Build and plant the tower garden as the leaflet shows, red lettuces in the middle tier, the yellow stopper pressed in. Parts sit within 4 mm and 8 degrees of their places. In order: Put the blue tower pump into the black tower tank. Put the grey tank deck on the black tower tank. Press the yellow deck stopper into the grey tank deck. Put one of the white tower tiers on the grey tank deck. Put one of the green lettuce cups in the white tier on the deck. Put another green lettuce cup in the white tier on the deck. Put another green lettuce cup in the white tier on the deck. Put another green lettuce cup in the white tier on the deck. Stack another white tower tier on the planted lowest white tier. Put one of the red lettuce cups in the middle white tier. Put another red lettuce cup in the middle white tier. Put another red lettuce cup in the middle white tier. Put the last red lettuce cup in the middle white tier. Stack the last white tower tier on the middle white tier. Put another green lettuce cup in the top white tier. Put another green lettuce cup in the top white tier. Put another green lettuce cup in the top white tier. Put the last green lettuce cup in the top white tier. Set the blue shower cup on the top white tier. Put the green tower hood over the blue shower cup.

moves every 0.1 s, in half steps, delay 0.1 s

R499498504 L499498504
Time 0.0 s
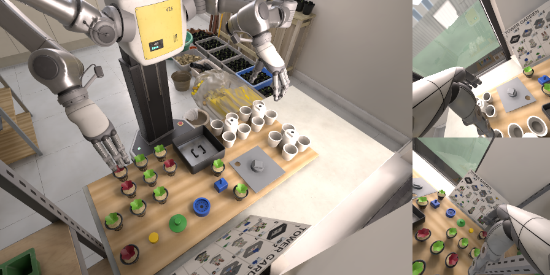C549 R439621341500600500569500427104t509490633i525612635m507613635r489613631e356527404 L554617409500600500431500573104t509510633i525388635m506387635r489387631e581587503

B500500495
B499501482
L500498502 B497502465
B496503451
B495503440
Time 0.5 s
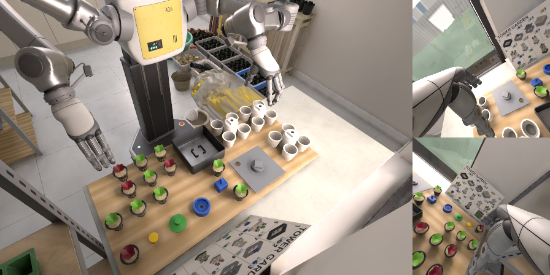C549 R422621343500600501561501421104t509490633i525612635m507613635r489613631e346527413 L544617399500600500439500579104t509510633i525388635m506387635r489387631e580587490

B494503435
B494503435
B495503440
B497502450
B498502464
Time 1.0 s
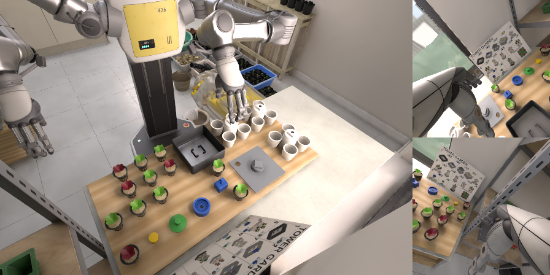C549 R385621352500600500543500410104t509490633i525612635m507613635r489613631e328527435 L516617382500600500457500590104t509510633i525388635m506387635r489387631e572587465

B498501481
hold
hold
hold
hold
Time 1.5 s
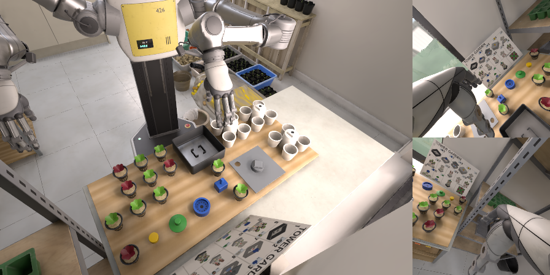C549 R378621355500600500539500408104t509490633i525612635m507613635r489613631e323527443 L509617378500600500461500592104t509510633i525388635m506387635r489387631e568587457

hold
hold
Lr499511501
Lr499545493
Li501500500r500563468
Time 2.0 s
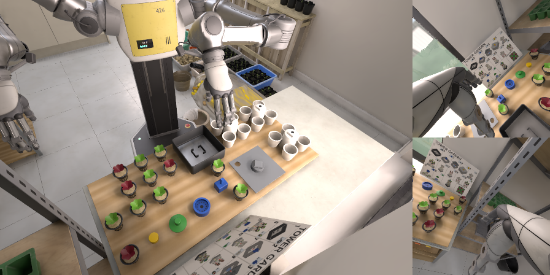C549 R378621355500600501539500408104t509490633i525612635m507613635r489613631e323527443 L509617378500600500461500592104t509510633i525388635m506387635r488403632e568587457

Lr501554444
Lr502525449
hold
hold
Lr500500498
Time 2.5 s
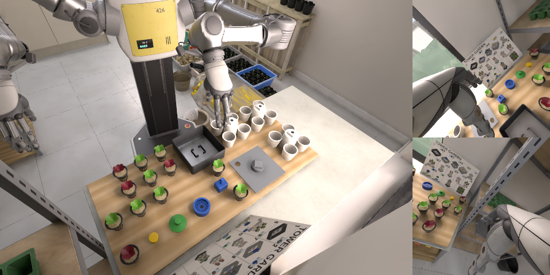C549 R378621355500600501539500408104t509490633i525612635m507613635r489613631e323527443 L509617378500600500461500592104t509510633i526388635m506387635r489456572e568587457

hold
Rr499489501
Rr499455493
Ri501500500r500437468
Rr501446443
Rr502475449
Rr501495472
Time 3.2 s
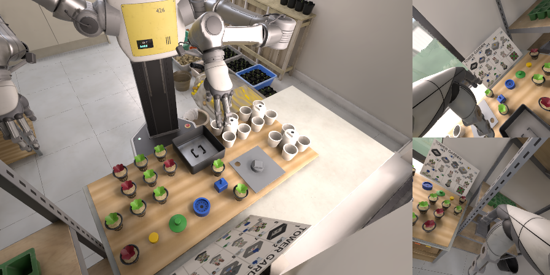C549 R378621355500600501539500408104t509490633i526612635m507613635r489544588e323527443 L509617378500600500461500592104t509510633i526388635m506387635r489456572e568587457

hold
Rr500500498
hold
R497498504500502500500r500500499
R491496503498504498500e488512500
R486496500499506496500e475522502
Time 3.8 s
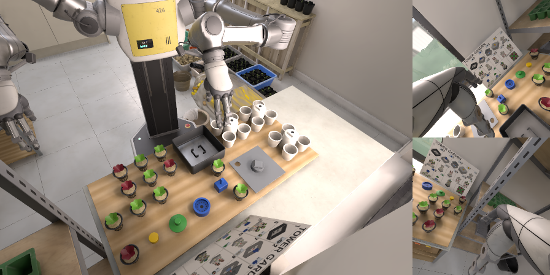C549 R377621355500600501538500407104t509490633i526612635m507613635r489543572e322528443 L509617378500600500461500592104t509510633i526388635m506387635r489456572e568587457

R480500499499510494500e469530503
R480502499499512494500e465538502
R482506499499512494500e461548502
R486512500501512492500e458556497
R494518499502512490500e457566491
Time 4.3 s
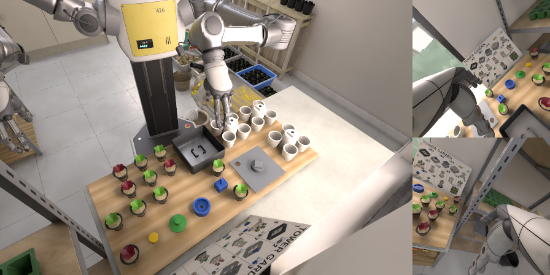C549 R373621354506600500530498405104t509490633i526612635m507613635r489543571e314535445 L509617378500600500461500592104t509510633i526388635m506387635r489456572e568588457

R505524497504512490500e459576481
R517530495506510489500e464582472
R533532495506506491500e472586461
R549532496505502493500
R566530495505500493500e498578441
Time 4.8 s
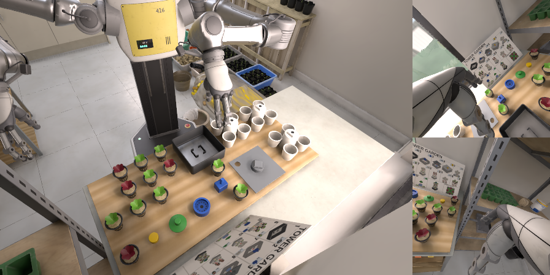C549 R375629352516599503520500402104t509490633i526612635m507613635r489543571e305554440 L509617378500600500461500592104t509510633i526388635m506387635r489456572e568587457

R578528497505498495500e512574431
R591522499504494499500e525564423
R595516502504492503500e538550419
R599508503501490506500e546540419
R598502507499490508500e552528422
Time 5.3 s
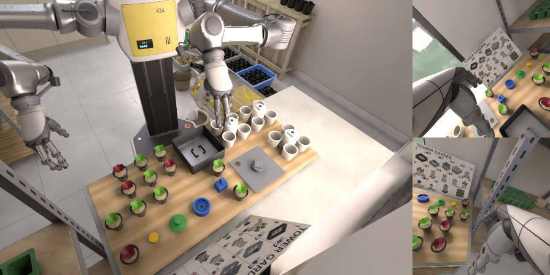C549 R397636351518598509524504403104t509490633i526612635m507613635r489543571e309571422 L509617378500600500461500592104t509510633i526388635m506387635r489456572e568587457

R596496510497488508500e559514427
R589490511494488509500e562502433
R579488511492490511500e561494441
R569484512492490511500e559490449
R557484512492492511500e554486458
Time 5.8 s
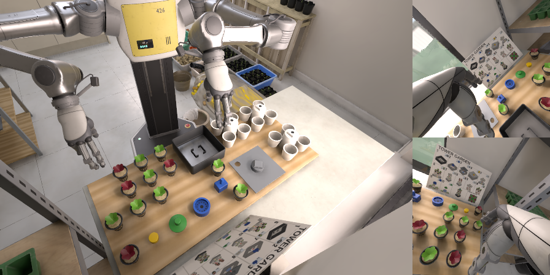C549 R422636352509599506533503406104t509490633i526612635m507613635r489543571e324574403 L509617378500600500461500592104t509510633i526388635m506387635r489456572e568587457

R545486510492494509500e546486467
R535488510493494507500e537490476
R525490508495496505500e527492482
R515494505e518494489
R506494503
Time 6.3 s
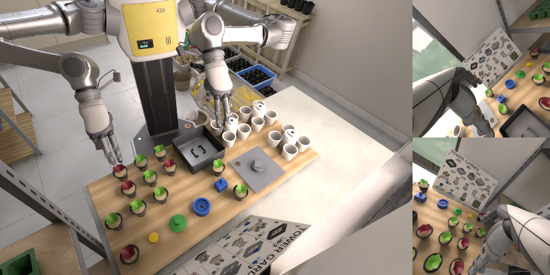C549 R433633354500600500538500408104t509490633i526612635m507613635r489543571e336569395 L509617378500600500461500592104t509510633i526388635m506387635r489456572e568587457

hold
hold
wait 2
R502498502
R501498504
hold
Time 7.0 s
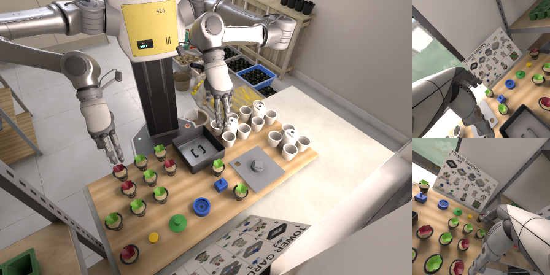C549 R434632354500600500538500408104t509490633i526612635m507613635r489543571e336569395 L509617378500600500461500592104t509510633i526388635m506387635r489456572e568587457

R499496504
hold
hold
L508514489500504500500t500497501i500502501m500501500
L513528474500512500500t501493501i500505501m500505500
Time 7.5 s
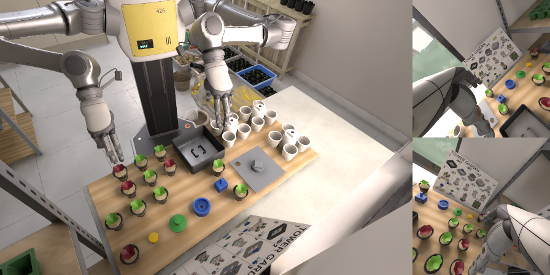C549 R433632354500600500538500408104t509490633i526612635m507613635r489543571e336569396 L509617378500600500461500592104t509510633i526388635m506387635r489456572e568587457

L514534468500522500500t502490501i500509501m500508500
L515536470498530500500t502489500i500509500m500510500
L515536472498534500500t501491499m500511500
L512534476498534502500t501491500m500511500
L512534476498534502500t501496500i500502498m500505500
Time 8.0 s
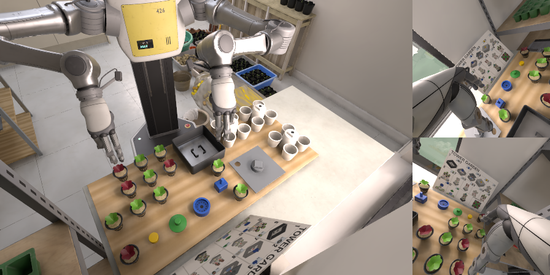C549 R433632354500600500538500408104t509490633i526612635m507613635r489543571e336569396 L513626370501600501482499598081t511497634i525401637m506399635r489456572e569593458

L512536476498536502500t501496500i500506499m500505500
L510538477498536500500t500499500i500498500m500501500
L510538477498536500500t501488500i500502501m500507500r500500498
L510538479500536502500t500499500i500503500m500501500r500500499
L510538479500534502500i500503500m500501500
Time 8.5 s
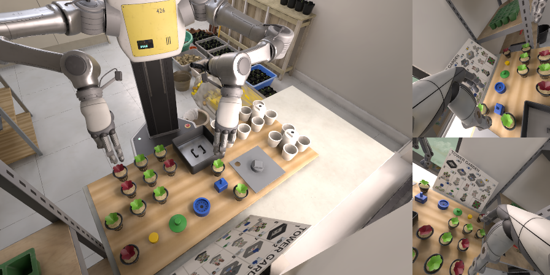C549 R433632354500600500538500408104t509490633i526612635m507613635r489543571e335569396 L516637363501600500516500599069t512489634i526401636m506407635r489456571e570599460

L509538481498534502500i500502500e493508493
L509540483498536500500t500498500m500502500
L507540485498536500500t500501500i500503500m501500500
L507542485500534500500
L506542487500534500500m500499500
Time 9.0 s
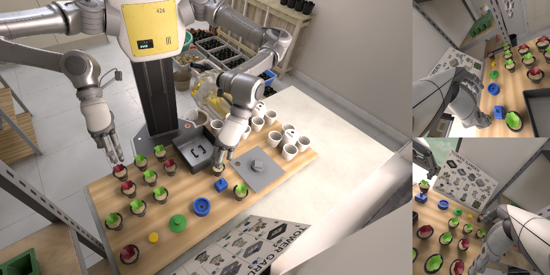C549 R433632355500600500538500408104t509490633i526612635m507613635r489543571e335569396 L518648357500600500548500588064t512488634i525406636m507409635r489456571e568601459

L506542489500534500500
L506544491500534500500
L505546493498536500500
L503552494498532500500
L503558496500528500500
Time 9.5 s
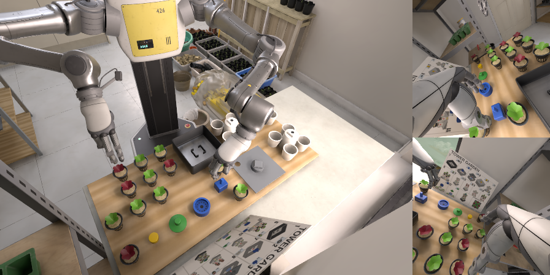C549 R433632354500600500538500408104t509490633i526612635m507613635r489543571e336569396 L519661353500600500574500568066t512490634i526408636m507408635r489456571e562607453

L502552500500516500500
L502538502
L502518502
hold
L499498504
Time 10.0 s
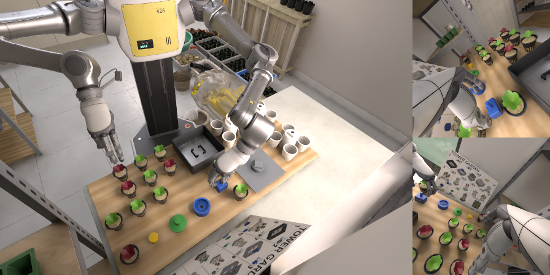C549 R433632354500600500538500408104t509490633i526612635m507613635r489543571e335569396 L520673352500600500582500558066t512490634i526408636m507408635r489456571e557613450

hold
L502500502t500498500m500502500
L502514502t501495500i500504500m500505500
L499532504
L499544504t501496500m500505500e483518493
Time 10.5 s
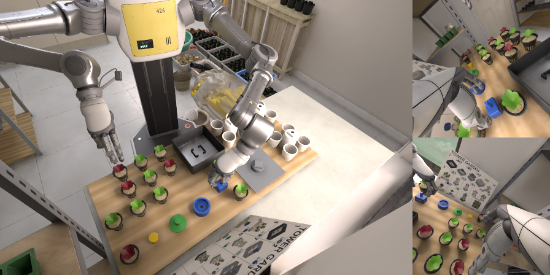C549 R433632354500600500538500408104t509490633i526612635m507613635r489543571e335569396 L520675352500600500582500558060t512487634i526410636m507411635r489456571e556615450

L500550502t501496500i500504500m500505500
L500542502498502500500t501496500i500504500m500505500
L501530504t501496500i500505500m500505500
L499514504t501496500i500505500m500505500
Lt501496500i500506500m500505500
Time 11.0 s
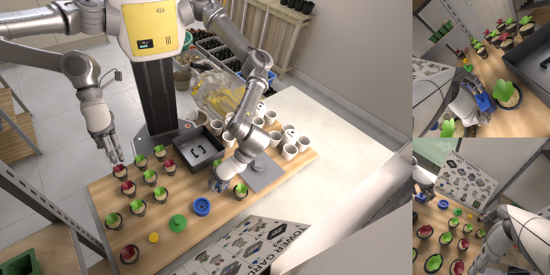C549 R433632354500600500538500408104t509490633i526612635m507613635r489543571e335569396 L520687352500600500582500557048t513481634i525416636m507419635r489456571e553619450

Li500506500m500505500
R502498502 L502498502t500501500i500506500m501500500
L502498502i500502500m500501500
Lt501488498i499506498m500506498r500500499
Lt502474494i499511497m499512496r500500497
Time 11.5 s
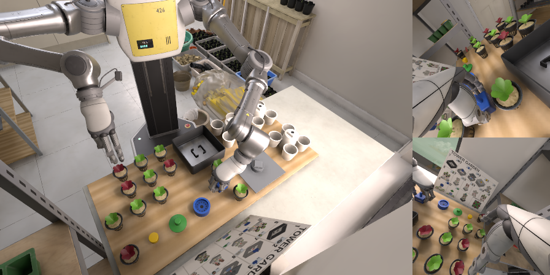C549 R434632354500600500538500408104t509490633i526612635m507613635r489543571e336569396 L520687352500600500582500557043t513481634i526422636m507422636r489456571e553619450

L499496504t503466491i498515496m499515495
L499484504t503468491r500500497
L502466502t503468491i498516496m500515495r500500497
L502442502t503469491i499516496r500500497
L499424504t503469491r500499497
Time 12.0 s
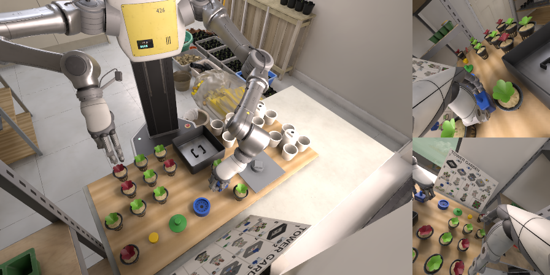C549 R434632354500600500538500408104t509490633i526612635m507613635r489543571e336569396 L520682352500600500582500557039t514478634i525423635m507423635r489456566e555616450

L499420508t503469491r500499497e516458499
L493424515t503469491r500499497
L479440541t503469491r500499497
L464458567t503469491
L455478586t503469491r500499498
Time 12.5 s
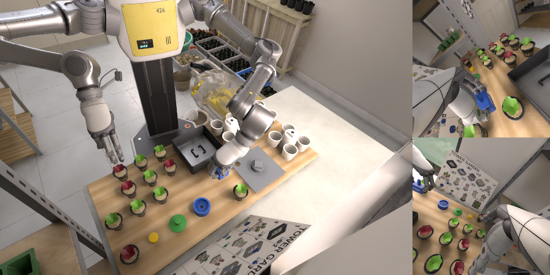C549 R434632354500600501538500408104t509490633i526612635m507613635r489543571e336569396 L517665356500600499582500557039t514478634i526423635m507423635r489455562e562609453

L449488595t503469491r500499499e543496548
L447500598t503469491e537502547
L447508597t503469491
L450512591502498502500t503469491
L456518582t503469491
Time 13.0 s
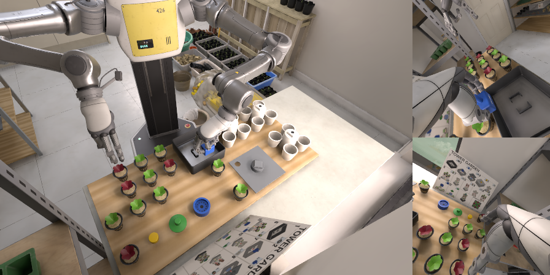C549 R434632354500600500538500408104t509490633i526612635m507613635r489543571e336569396 L504662380501600499582500557039t514478634i526423635m507423635r489454560e573609467

L468522559t503469491
L481526537t503469491
L491542517t503469491
L497558506t503469491
L500554502t503469491
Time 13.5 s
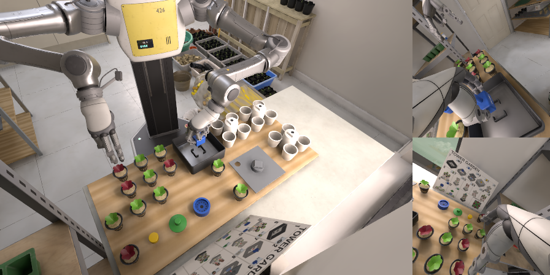C549 R434632354500600500538500408104t509490633i526612635m507613635r489543571e336569395 L496672394500600500581500558039t514478634i526423635m507423635r489454560e575618474

L500540502t503469491
L499520504t503469491
L501506504t503469491
Lt503469491
Lt503469491
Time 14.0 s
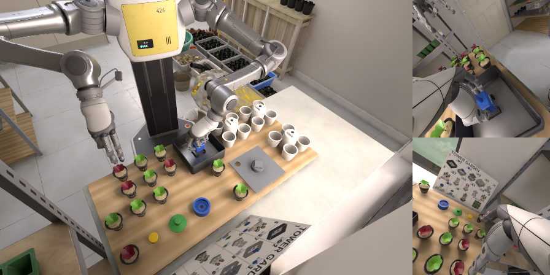C549 R434632354500600500538500408104t509490633i526612635m507613635r489543571e336569395 L496680394500600500582500558039t514478634i526423635m507423635r489454560e574621475

Lt503469491
Lt503469491
Lt503469491
Lt503469491
Lt503469491
Lt503469491
L500496502t503469491
Lt503469491
L499496504t503469491
Lt503469491
Lt503469491
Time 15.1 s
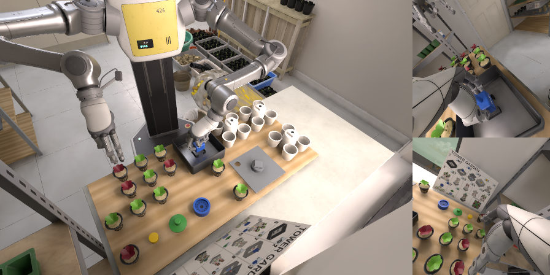C549 R434632354500600500538500408104t509490633i526612635m507613635r489543571e336569395 L496679394500600500582500558039t514478634i526423635m507423635r489454560e574621475

Lt503469491
L500500500502500498500t503469491
L498504498509500497500t503469491
L497506495513500496500t503469491
L498508498509500497500t503469491
L500508500504500499500t503469491
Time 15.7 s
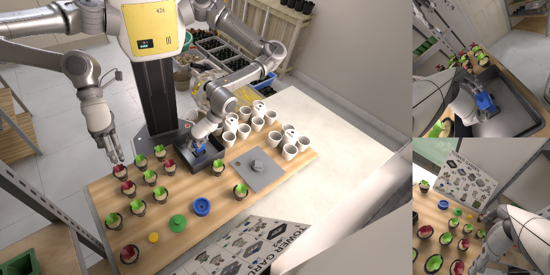C549 R434632354500600500538500408104t509490633i526612635m507613635r489543571e336569395 L496681394502600505581496558039t514478634i526423635m507423635r489454560e572620472

L500506500t503469491
Lt503469491
L500500500498500500500t503469491
L500500500496500499500t503468491
L499504504492500501500t503468491
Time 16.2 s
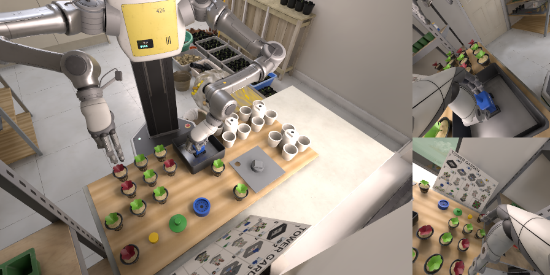C549 R434632354500600500538500408104t509490633i526612635m507613635r489543571e336569395 L496682393502600507581494558039t514478634i526423635m507423635r489454560e571620470

L501506508486500502500t503468491
L501508508t503468491
L501508506494500501500t503468491
L499508504t503468491
L499510504t503468491
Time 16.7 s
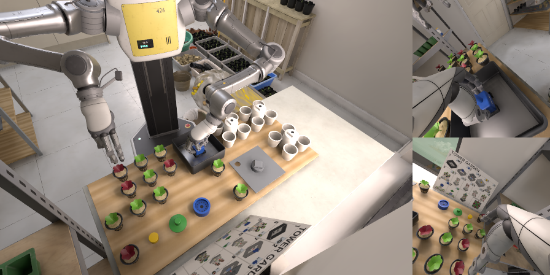C549 R434632354500600500538500408104t509490633i526612635m507613635r489543571e336569395 L496685393501600499581500558039t514478634i526423635m507423635r489454560e572624475

Lt503468491
Lt503468491
Lt503468491
Lt503468491
Rt500503501i500499501m500499500 L502500502t503473493i498513497m499513496
R508506491t501506501i500495501m500495500 Lt501488498i499506499m499506499
R517518474t501509501i500492501m500492500 L500498502t500501500i500499500m501500500
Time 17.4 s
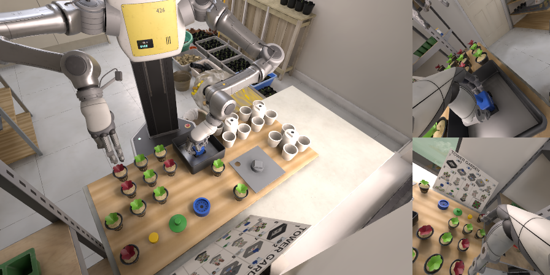C549 R434632354500600500538500408104t509491633i526612635m507612635r489543571e336570395 L496686394501600499581500558039t514478634i526423635m507423635r489454560e572625475

R528532454t502510500i500491500m500490500 Lm500499500
R537542439498498500500t502509499m500490500 L502496502i500499500
R540550434t501509500m500489500 L502486502t500500499i500499500m500499500
R540550432498498500500t501509500i500497499m500489500 L500472502t500501500i500498500m500498500
R540552430498498500500t502510500i500493499m500489500e560538470 L500456502t499505500i500494500m500494500r500501502
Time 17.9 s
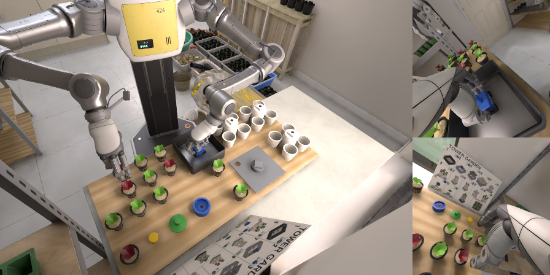C549 R442644339500600501539501408076t511506634i526600636m506596635r489543571e348579387 L496684394501600499581500558044t513481634i526421635m507421636r489454560e573623475

R542552430498498500500t502510500i500490500m500489500e568534471 L500442502t499507500i500492500m500491500r500501506
R542552430t501508500i500490500m500495500 L510434500500498500500t499509500i500490500m500490500r501503507
R540552430496498499500t500503500i500490500m500495500 L525434496500494500500t499509500i500490500m500490500r500502507
R540554432t500502500i500496500 L551446486500484500500t499506500m499493500r500501505
R540558434498498500500i500495500 L577466479502474500500e523466522
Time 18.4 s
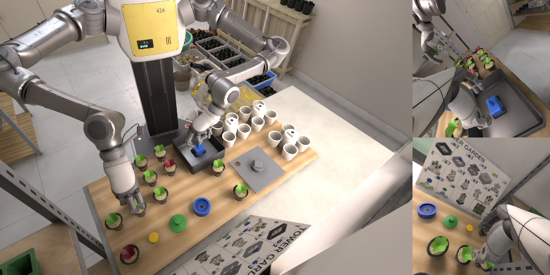C549 R453659319499600501541501409051t513517634i526586636m506584635r489543571e366589381 L500668392502600498579500561068t512491634i526408636m507407636r489457568e577614476

R539558436498498500500t500504500i500498500m500498500 L594484473502468502500r500500502
R534558441496498499500t500499500i500499500m501500500 L600496472500466502500
R523554457t500501500i500499500 L600506474500466500500
R514548476t500499500e549536500 L598512474500466500500
R506540489 L596518474500466500500
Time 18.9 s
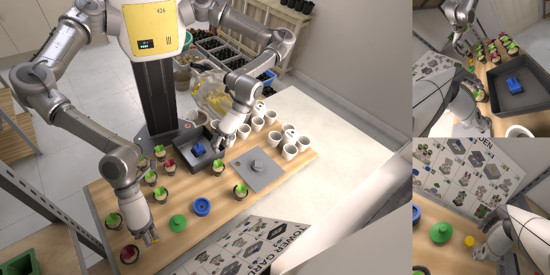C549 R462675304499600501543501410048t513519634i526583636m507583635r489543571e383600379 L526666385500600500557500582072t511493634i526406635m507405636r489457571e582611484

R501534496 L596522474498466498500
R498522502 L594524473498466498500
L592528473500468500500
L577528477500476500500
L560528484498488498500
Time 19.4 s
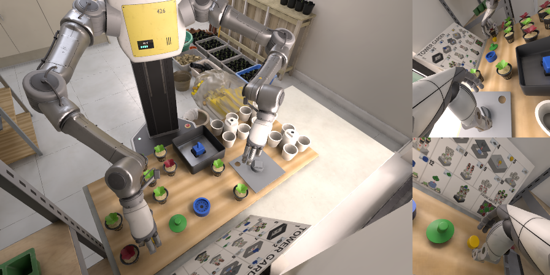C549 R463681303499600500543500410048t513519634i526582636m507583635r489543571e385603379 L550673378500600501532500595072t511493634i526406635m507405636r489457571e582613486

L534526492498496498500
L512526498
L500516500
hold
hold
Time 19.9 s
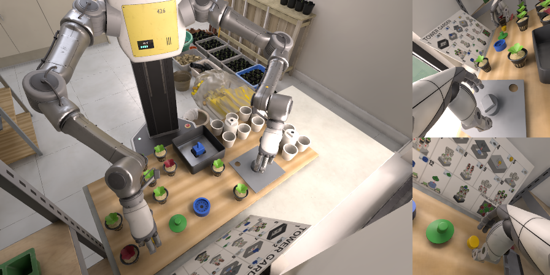C549 R463681303499600500543500410048t513519634i526582636m507583635r489543571e385603379 L559680375500600500526500597072t511493634i526406635m507405636r489457571e581616486

hold
hold
hold
R498498502 L496498501
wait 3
L498516502t501496500i500503500m500503500
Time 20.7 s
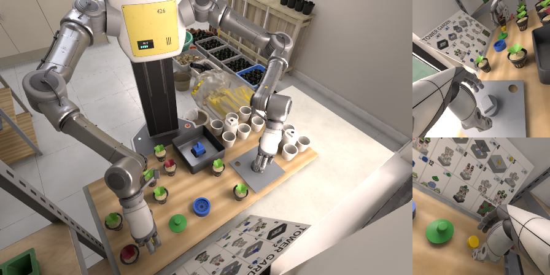C549 R463681303499600500543500410048t513519634i526582636m507583635r489543571e385603379 L559680375500600500526500597072t511493634i526406635m507405636r489457571e581616485

L498534502500498500500t501494500i500505500m500505500e490516490
L498538502m500505500
L500530502t501495500i500505500m500505500
R497498504 L498518502t501496500i500505500m500505500
Lt501496500i500505500m500505500
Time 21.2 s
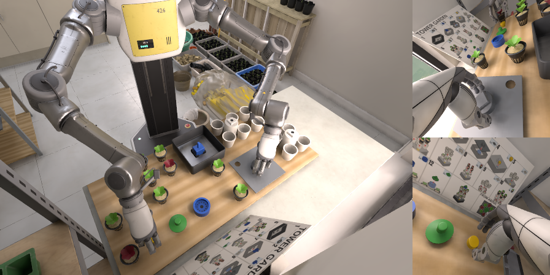C549 R463681303499600500543500410048t513519634i526582636m507583635r489543571e385603380 L559688375500600500525500597059t512487634i526412635m506411636r489457571e579620485

Lt501496501i500505500m500505500
Lt501496501i500505500m500505500
Lt501496500i500505500m500506500
Lt500499500i500501500m500501500
Lt501490498i499504499m500504498r500500499
Lt502479496i499508498m500508497r500500497
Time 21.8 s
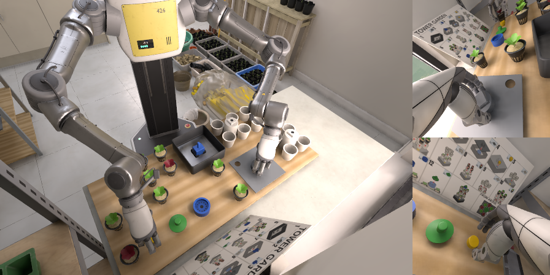C549 R463681303499600500543500410048t513519634i526582636m507583635r489543571e384603380 L558688375500600500525500597048t513483634i526418635m506417635r489457570e579620485

Lt502473494i498512498m500512496
L500494502t502475495r500500497
L498484502t502474494i498514497m500514496r500500497
L498470502t502474494r500500497
L495450503t502474494r500499497
L489430504t502474494i499513498m500513497r500499497
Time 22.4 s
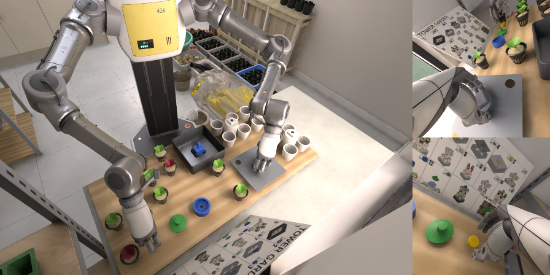C549 R463681303499600500543500410048t513519634i526582636m507583635r489543571e384603379 L558682375500600500525500597046t513481634i526419635m506418635r489456565e580618485

L474414508t502473494r500499497
L457410513t502473494r500499497
L440422520t502474494
L423436523t502474494r500499498
L410454527t502474494r500498499e498490489
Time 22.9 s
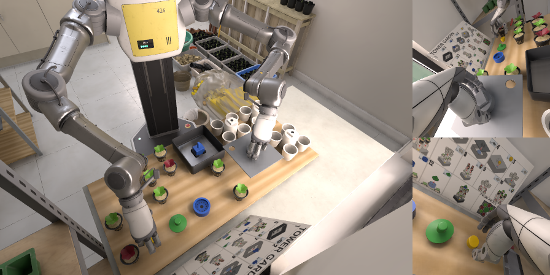C549 R463681303499600500543500410048t513519634i526582636m507583635r489543571e384603380 L545662379500600500525500597046t513481634i526419635m507418635r489455561e583610487

L404472530t502473494e494498485
L401488532t502473494
L401498532t502474494
L400508530t502474494
L402516530t501474494
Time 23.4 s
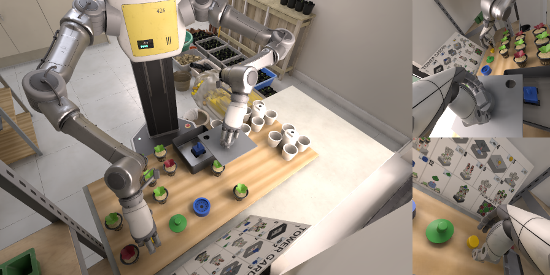C549 R463681303499600500543500410048t513519634i526582636m507583635r489543571e385603380 L522659386500600500525500597046t513481634i526419635m507418635r489453560e581612483

L406522531t501473494
L410526529t501473494
L425528524t501473494
L444528519t501474494
L470526511t501474494
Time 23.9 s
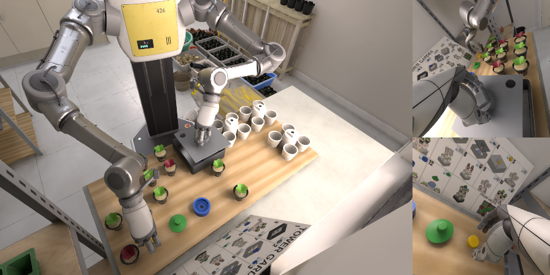C549 R463681303499600500543500410048t513519634i526582636m507583635r489543571e385603380 L497667393500600500525500597046t513481634i526419635m507418635r489453560e572626475

L491522505t501474494
L499514504t501473494
Lt501473494
Lt501473494
Lt501474494
Lt501474494
Lt501474494
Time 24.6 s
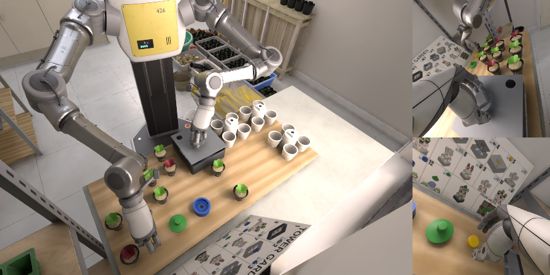C549 R463681303499600500543500410048t513519634i526582636m507583635r489543571e385603380 L496670394500600500525500597046t513481634i526419635m507418635r489453560e571628475

Lt501473494
Lt501473494
Lt501474494
Lt501474494
Lt501474494
Lt501473494
Lt501473494
Lt501474494
L500498502t501474494
Lt501474494
L497498495t501473494
L490498486500498500500t501473494
L485498481t501474494
L483498481500496498500t501474494
L486498485t501474494
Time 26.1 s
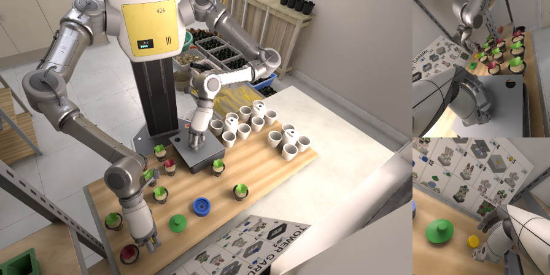C549 R463681303499600500543500410048t513519634i526582636m507583635r489543571e385603380 L494670390500600501524499597046t513481634i526419635m507418635r489453560e568629471

Lt501473494
Lt501473494
Lt501474494
Lt501474494
Lt501474494
Lt501473494
